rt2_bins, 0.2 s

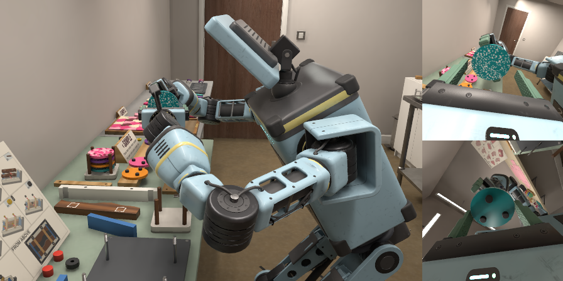R 473 -73 320, 0 100 -1, -50 -1 -87, 91. L 470 -30 320, -1 -100 0, -100 1 1, 104. Base. Camera 448 1102 604, -10 -94 -32, -100 10 2

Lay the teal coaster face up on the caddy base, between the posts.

0 128 128 128 128 128 128 67 130 119 128 128 128 128 14 128 128 128
